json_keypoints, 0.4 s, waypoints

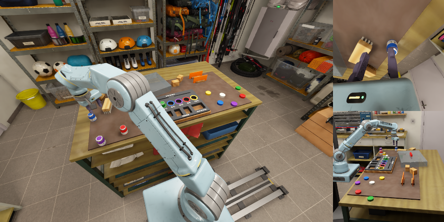R 573 365 93, 0 0 -100, -66 75 0, 46. Base. Camera 16 157 544, 66 -24 -71, -35 -94 0
{"arm": {"points": [573.0, 365.7, 213.1, 594.8, 340.5, 93.2, 551.5, 390.3, 93.0]}, "base": [0.0, 0.0, 0.000]}

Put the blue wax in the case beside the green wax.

{"arm": {"points": [575.7, 398.8, 201.2, 599.3, 375.4, 81.3, 552.7, 422.2, 81.2]}}
